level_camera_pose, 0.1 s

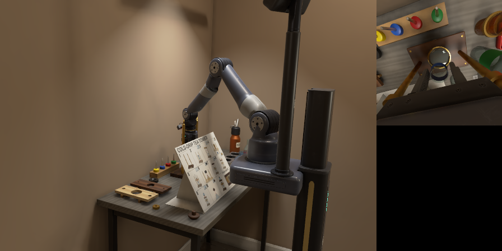R 20 491 1811, 1 100 -1, 46 0 89, 52. Base. Camera 614, 0 18 98, 100 -3 0
R505623703501600499546500589052 B500500500

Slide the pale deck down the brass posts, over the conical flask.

R505621703501600499546500589052
